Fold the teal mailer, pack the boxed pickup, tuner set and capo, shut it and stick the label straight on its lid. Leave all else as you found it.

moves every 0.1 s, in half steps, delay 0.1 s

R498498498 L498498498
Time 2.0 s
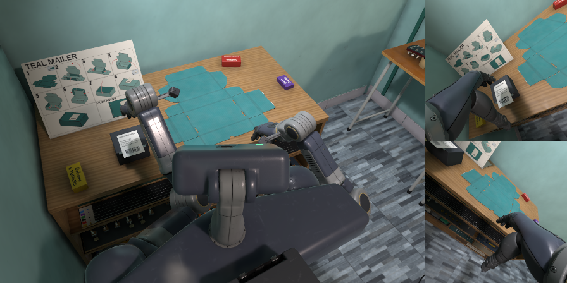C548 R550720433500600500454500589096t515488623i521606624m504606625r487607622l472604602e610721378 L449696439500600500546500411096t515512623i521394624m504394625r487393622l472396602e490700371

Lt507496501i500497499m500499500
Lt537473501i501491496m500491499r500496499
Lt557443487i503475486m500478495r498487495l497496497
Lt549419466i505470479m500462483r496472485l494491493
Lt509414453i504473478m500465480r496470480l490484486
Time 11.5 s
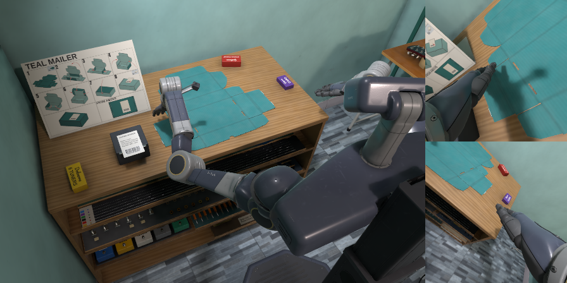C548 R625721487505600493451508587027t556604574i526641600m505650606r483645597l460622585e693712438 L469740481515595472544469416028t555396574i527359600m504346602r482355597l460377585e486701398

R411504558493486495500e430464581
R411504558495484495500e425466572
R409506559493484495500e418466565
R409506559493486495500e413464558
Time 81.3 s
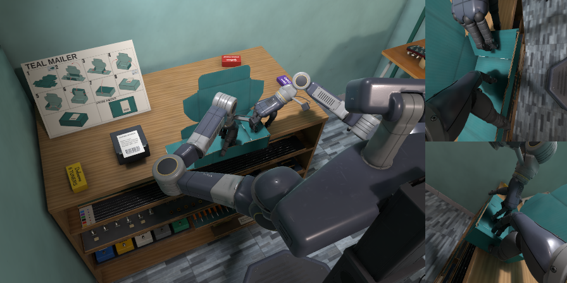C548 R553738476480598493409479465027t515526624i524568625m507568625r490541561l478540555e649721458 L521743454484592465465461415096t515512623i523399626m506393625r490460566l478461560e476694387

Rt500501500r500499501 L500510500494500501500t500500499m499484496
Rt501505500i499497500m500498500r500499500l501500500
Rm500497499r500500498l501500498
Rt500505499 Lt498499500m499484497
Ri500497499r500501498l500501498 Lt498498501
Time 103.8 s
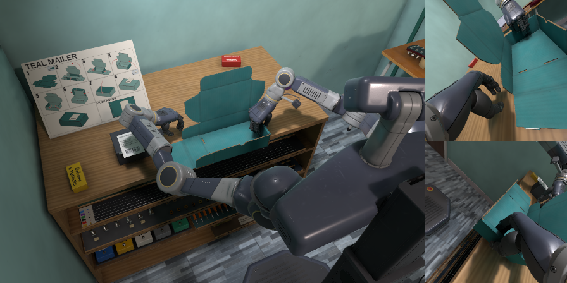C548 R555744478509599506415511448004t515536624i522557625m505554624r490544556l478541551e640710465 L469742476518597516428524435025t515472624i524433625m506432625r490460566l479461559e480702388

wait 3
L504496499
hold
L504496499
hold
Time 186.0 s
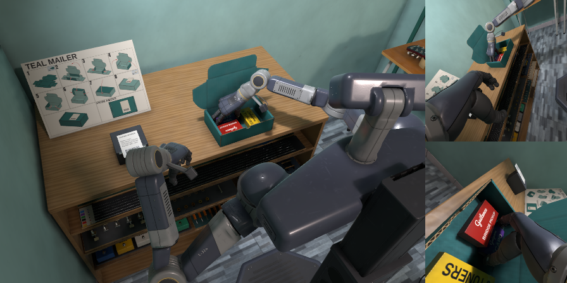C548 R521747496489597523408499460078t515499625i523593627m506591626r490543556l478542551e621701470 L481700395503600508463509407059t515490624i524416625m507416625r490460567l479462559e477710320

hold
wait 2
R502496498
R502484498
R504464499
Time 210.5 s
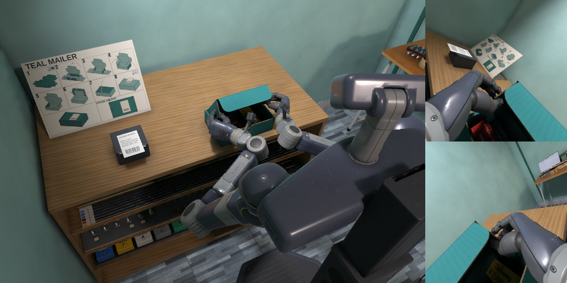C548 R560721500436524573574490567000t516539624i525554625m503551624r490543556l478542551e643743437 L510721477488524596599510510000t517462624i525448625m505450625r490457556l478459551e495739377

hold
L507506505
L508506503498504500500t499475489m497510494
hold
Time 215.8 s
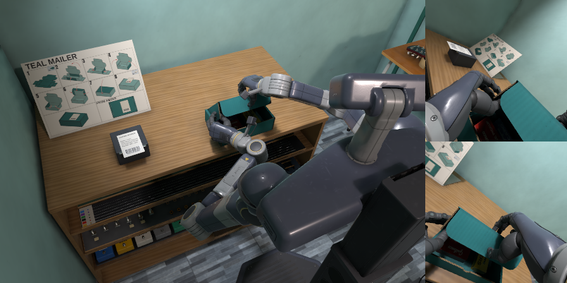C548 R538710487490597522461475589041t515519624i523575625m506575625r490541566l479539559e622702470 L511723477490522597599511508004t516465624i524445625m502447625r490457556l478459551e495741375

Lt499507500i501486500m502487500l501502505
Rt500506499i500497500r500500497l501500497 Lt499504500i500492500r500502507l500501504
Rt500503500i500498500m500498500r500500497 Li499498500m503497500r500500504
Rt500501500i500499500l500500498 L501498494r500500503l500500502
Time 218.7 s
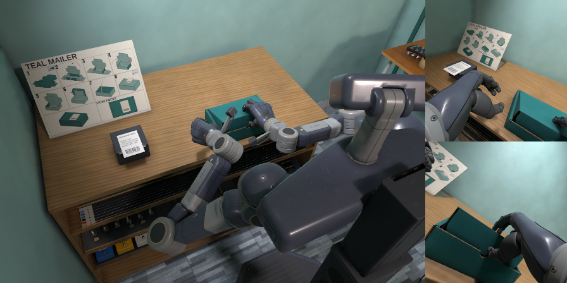C548 R541726480473575560470434569040t514520624i524575625m506575625r490541562l479540556e634717464 L503712453522564574593509464024t515473624i524434625m506434625r490460566l479460559e474723354

R510510485498502498500t500499500i500501500m500501500
R510510483t500498500i500502500m500502500
R511512481498500500500t500496500i500503500m500502500
R510518483494500499500t500494500i500503500m500502500l500500501 L502498498
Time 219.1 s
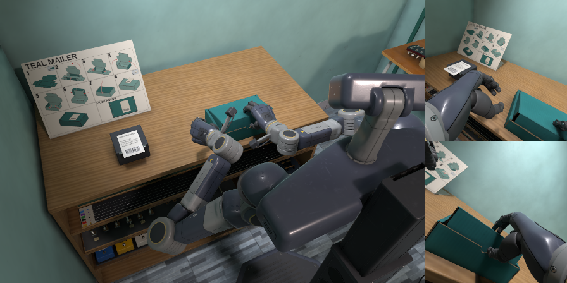C548 R543728478474576560470435569043t515520624i524578626m507578626r490541562l479540556e634718463 L503712453522564574593509464024t515473624i524434625m506434625r490460566l479460559e474723354

R508524487492502497500t500494500i499504500m500503499r500500502l500500502
R505528491492500497500m500502499l500499502e503504496
R505530493492500497500r500500502l500499502
R505524497494500497500m499499500r500500502
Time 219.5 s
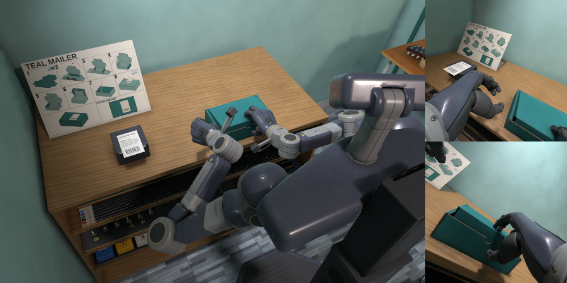C548 R544732475476578557469438572056t514513624i524584626m507584625r490541563l479540557e635720462 L503712453522564574593509464024t515473624i524434625m506434625r490460566l479460559e474723354

R502522498m499498500l500500501
R502520500i500498499m499497500
R502516500i500497499m500496500
R502508500m500496500
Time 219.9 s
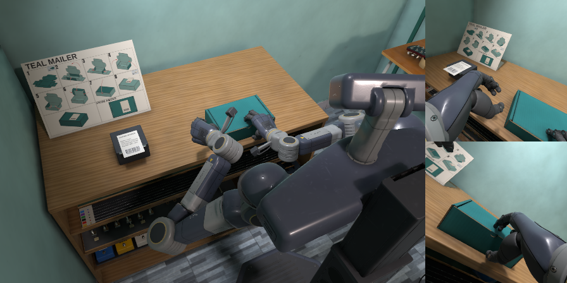C548 R544737474477580555468441574058t514512624i523585626m506586625r490541566l479539559e636721461 L503712453522564574593509464024t515473624i524434625m506434625r490460566l479460559e474723354

Ri500498500m500495500
hold
Rm500494500
Rm500493500
Ri500498501
R504498499t501505500m500498500 L496490499499502504500
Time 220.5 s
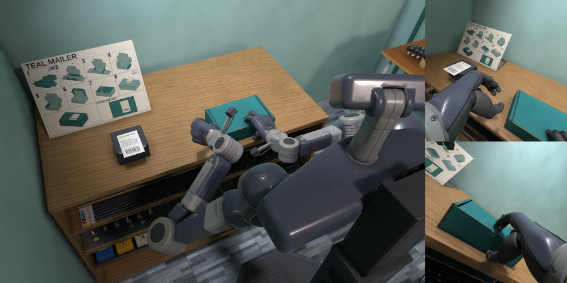C548 R544738475476580555468440573057t514512624i524583625m507585625r490541566l479539559e636722461 L503712453522564574593509464024t515473624i524434625m506434625r490460566l479460559e474723354

R513474496t501507500i500499500m500499500 L470462498497512520500t500495499i500503499m500502499r500500499l500500499
R517446496496498497500i500496500m500497500e506478513 L444444494497520536500t500499500i500501500m500500501r500500501l500501500
R507430507493484495500t500506499i500494499m500495499r500500498l500500498e521460521 L428470481502522543500t500496500i500502500m500502500r500500499
R493428521487468490500t500507499i500494500m500494499r500500497e539446526 L419508470508520544500t500494499i499503500m500503499r500500497l500500497
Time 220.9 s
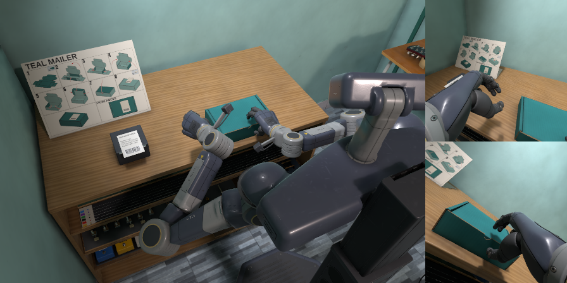C548 R546733474477581554467441574050t515518624i524581625m507583625r490541566l479539559e637720462 L496706453519568570587521456020t515470624i524436625m506435625r490460566l479461559e470716350

R481430536484458488500t500503500i500495500m500493500r500499501l500500501e547436525 L418532466510518540500t500502500i500499500m500500499r499500500l500500501
R475432545480452487500t500501501i500496501m500496501e547426523 L420544468511516538500m500498500r500500502l500500501
R480440552480450487500i500495500m500496501e548422517 L422550468511514538500m500498501r500500502
R494454554482448485500m500495500e549428509 L422552466511516538500
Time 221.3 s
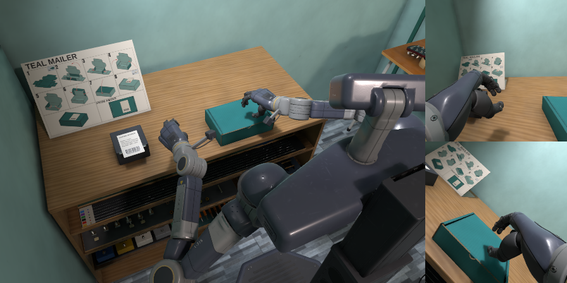C548 R542717482472590532437457565037t515522624i524574626m507575625r490540566l478539559e646706468 L475713446506568573567552447021t515471624i524435625m506435625r490460566l478461559e480717322

R524478556484448484500t500508498i500495499m500495499r500501499l501500499 L422550464513516538500
R546498559488452482500t501517496i499492499m499492498r500500497l501500497 L424548465513514536500
R549506554492460485500t500499500i500501500m500499500r499500500l501500500 L440540469510514530500
R542506544496466487500m500502501r500500501l500500501 L450530470509512523500e485458490
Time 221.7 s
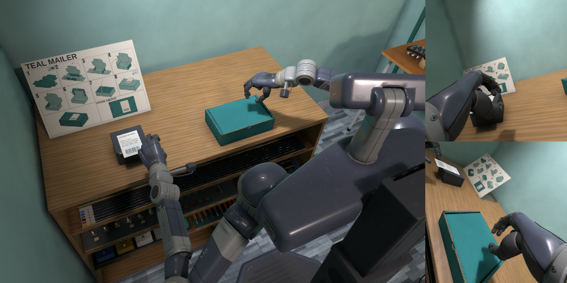C548 R547714494477596513412473540019t516533622i523566625m506568624r490540564l479539558e657692468 L457724438496562578543572445022t515472624i524434625m506435625r490460566l478461559e487711309

R539508540496466485500 L452524469511508522500e482460495
R544512545497460481500 L446522452517508525500e486464496
R551514554495454477500 L442520437521510525500
R556514557496450475500 L462512454516508516500
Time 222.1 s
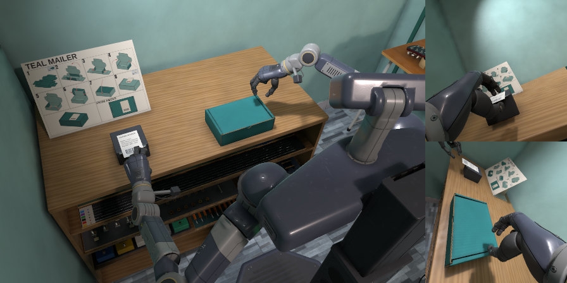C548 R557716504487599504402487514033t515523624i524571625m506571625r490540566l479539559e657691468 L445730429491553584525583450022t515472624i524434625m506435625r490460566l478461559e484703306

R555512554497452477500 L490504484
R535508535498468486500
R515502510
hold
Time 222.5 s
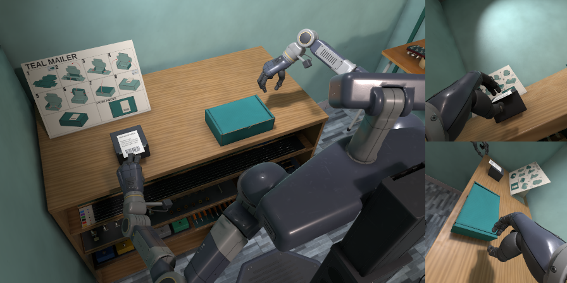C548 R566719513500600500401500485033t515523624i524571625m506571625r490540566l479539559e648687471 L442731425491548587520587454022t515472624i524434625m506435625r490460566l478461559e484702306

hold
hold
hold
R502502500
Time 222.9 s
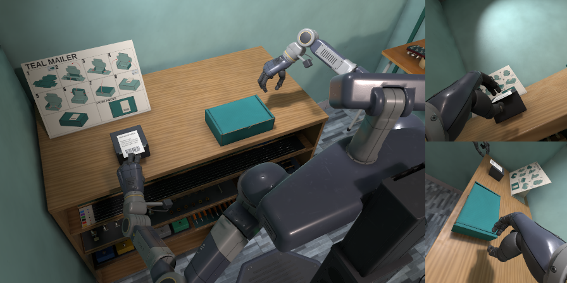C548 R566718513500600500401500486033t515523624i524571625m506571625r490540566l479539559e648687472 L442731425491548587520587454022t515472624i524434625m506435625r490460566l478461559e484702306

R502502500
hold
hold
L495504523504498503500
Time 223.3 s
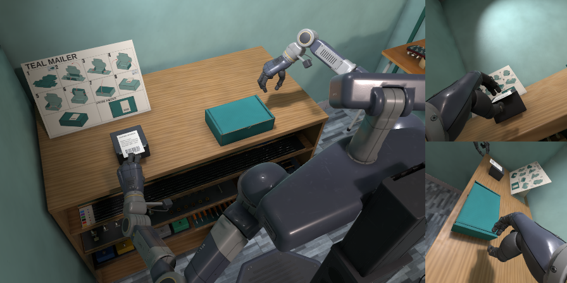C548 R566719513500600500401500486033t515523624i524571625m506571625r490540566l479539559e647687472 L442731425491548587520587454022t515472624i524434625m506435625r490460566l478461559e484702306

L485512546506498503500
L483512548504500501500
L484504540
L487500534
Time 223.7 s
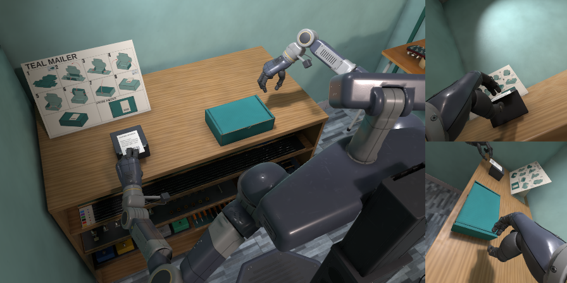C548 R566719513500600500401500486033t515523624i524571625m506571625r490540566l479539559e647687472 L438733434490546588519588456022t515472624i524434625m506435625r490460566l478461559e480707313

L489500531
L493500519
hold
hold
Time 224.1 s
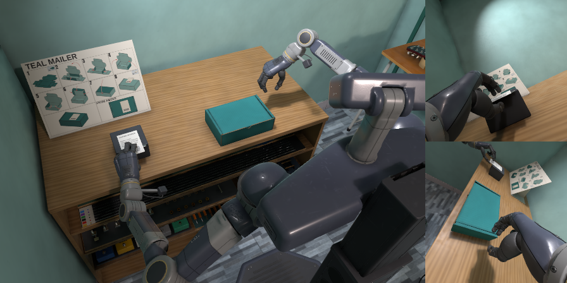C548 R566719513500600500401500486033t515523624i524571625m506571625r490540566l479539559e647687472 L436733440490546588519588456022t515472624i524434625m506435625r490460566l478461559e477709319

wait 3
L502498498
hold
hold
Lt500496500i500504500m500505500
hold
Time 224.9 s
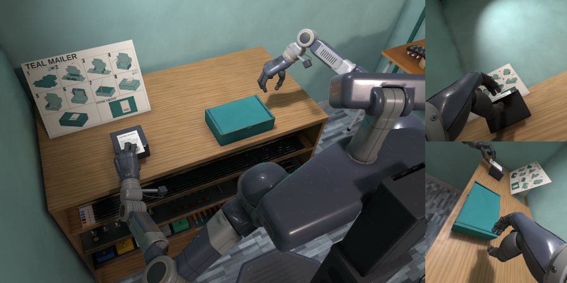C548 R566719513500600500401500486033t515523624i524571625m506571625r490540566l479539559e647687472 L436733440490546588519588456022t515472624i524434625m506435625r490460566l478461559e477709319

Li500504500m500505500
Lt500497500i500504500m500505500
Lt500497500i500504500m500505500
Li500505500m500505500
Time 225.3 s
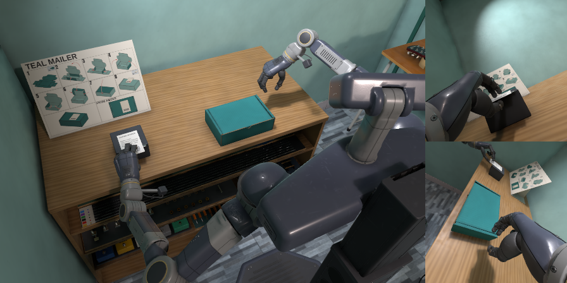C548 R566719513500600500401500486033t515523624i524571625m506571625r490540566l479539559e647687472 L436733440490546588519588456013t515468624i524439625m506441625r490460566l478461559e477709319

Lt500497500i500505500m500505500
Lt500497500i500505500m500505500
Lt500497501i500505500m500501500
Lt500496500i500504500m500500499
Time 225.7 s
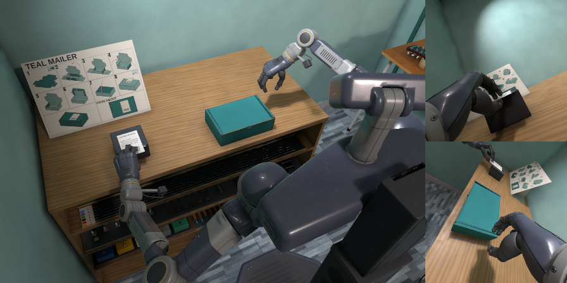C548 R566719513500600500401500486033t515523624i524571625m506571625r490540566l479539559e647687472 L436733440490546588519588457004t515465624i524445625m506446626r490460566l478461559e477709319

Lt501491497i499504498m499506497r500500499l501500499
Lt502482492i497508496m499512494r500500497l501500497
Lt503475488i496512494m499516492
Lt502478489r500500497l501500497
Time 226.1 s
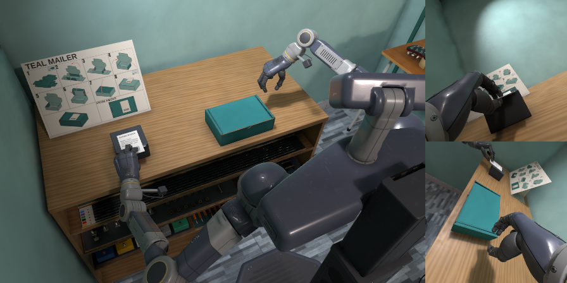C548 R566719513500600500401500486033t515523624i524571625m506571625r490540566l479539559e647687472 L436733440490546588519588457000t516460623i523449625m506446626r490460565l479461558e477709319

L500504498500500500500t503479490m500516491r500500497l501499497
Lm504517490r500500497
Lr500500497l500500498
Lm501516491r500499497l500500498
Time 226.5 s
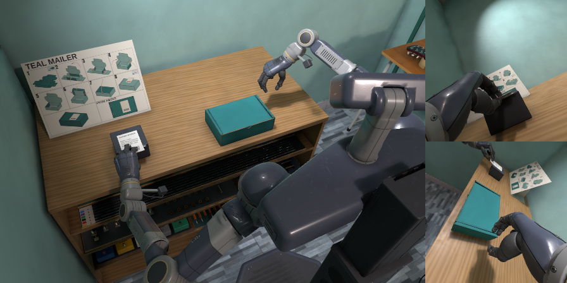C548 R566719513500600500401500486033t515523624i524571625m506571625r490540566l479539559e647687472 L436732440490545589518589458000t515459623i522449625m504446626r490460561l479460554e477709319

hold
L500494498
L500474498t502480491r499499498l500499499
L500456500
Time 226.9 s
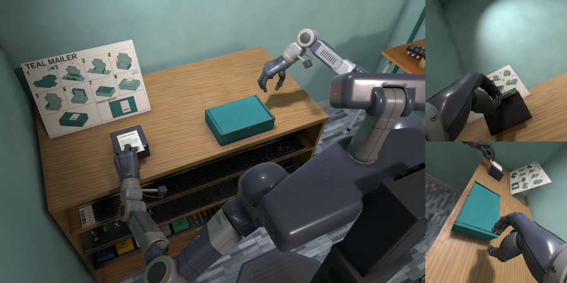C548 R566719513500600500401500486033t515523624i524571625m506571625r490540566l479539559e647687472 L436732440490545589518589457000t515459623i522449625m504447625r490460558l479460553e477709319

L500448498e491468493
L503444494i499512494m501512493r500498499l500499499e491464491
L505442495
L512440500
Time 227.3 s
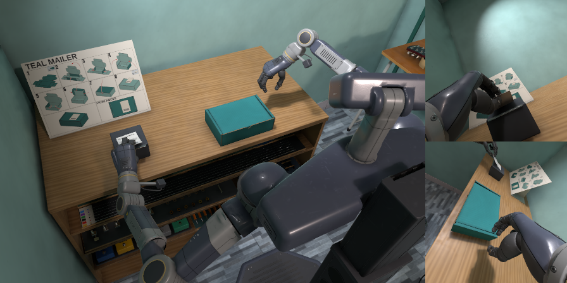C548 R566718513500600500401500486033t515523624i524571625m506571625r490540566l479539559e648687472 L436722440490545589519588457000t515459623i523449625m504450624r490458556l478459551e476703317

L530440504
L555454514502500502500
L581478528504500503500
L596494538
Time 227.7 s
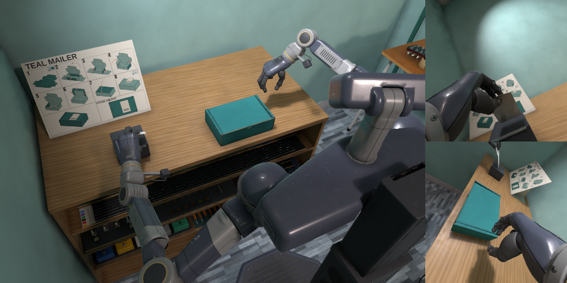C548 R566719513500600500401500486033t515523624i524571625m506571625r490540566l479539559e647687472 L442710442490545589518588457000t516459623i525450624m505450625r490457556l478458551e477700314

L599500543502500500500
L599502543504500503500
L597500542
L597500542504500501500
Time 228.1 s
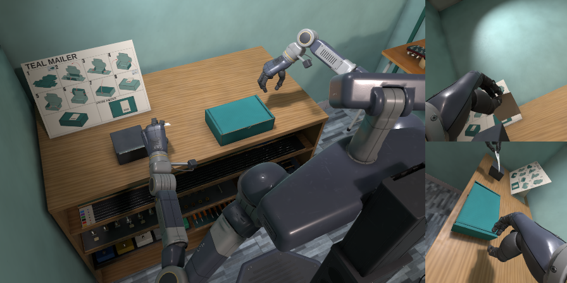C548 R566719513500600500401500486033t515523624i524571625m506571625r490540566l479539559e647687472 L463710451489543590518589459000t516459623i525450624m505450625r490457556l478458551e485721319

L599500543
L597500540502500502500
L597502540502500502500t500480491
L597502542504502501500
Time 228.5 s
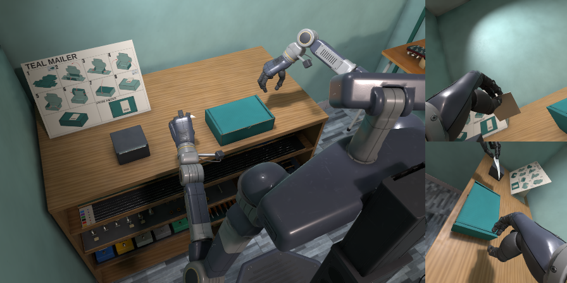C548 R566719513500600500401500486033t515523624i524571625m506571625r490540566l479539559e647687472 L482710460489542590517590461000t516459623i525450624m505450625r490457556l478458551e501743333

L597500542504502501500
L586500537
L565500526502500500500
L552502520
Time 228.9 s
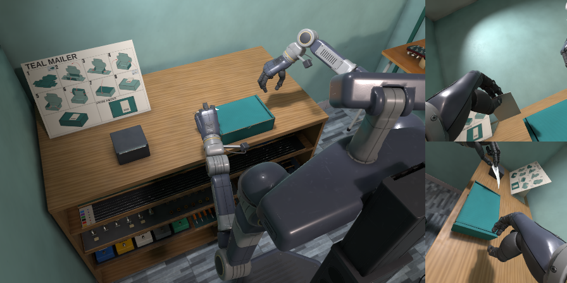C548 R566719513500600500401500486033t515523624i524571625m506571625r490540566l479539559e647687472 L505710471489540591516591462000t515459623i525450624m505450625r490457556l478458551e523753348

L546502517502500500500
L548502519
L553500522502502500500
L557500522
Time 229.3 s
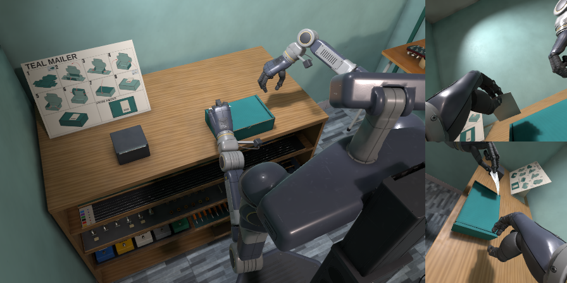C548 R566719513500600500401500486033t515523624i524571625m506571625r490540566l479539559e647687472 L514711475488539591516592463000t515459623i525450624m505450625r490457556l478458551e531755353

L557500522504500501500
R500498498 L572500531
L584500534504500503500i495512494
L557496522
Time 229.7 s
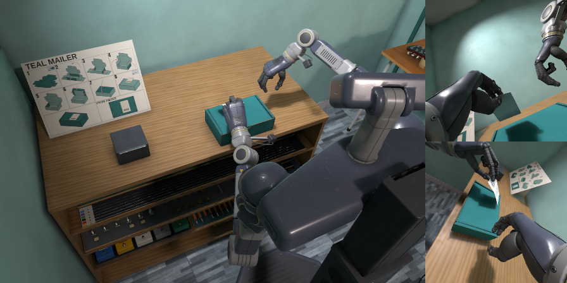C548 R566719513500600500401500486033t515523624i524571625m506571625r490540566l479539559e647687472 L527711481488538592515592464000t515459623i525450624m505450625r490457556l478458551e528754358

L521496505
hold
L501498496
L500500498
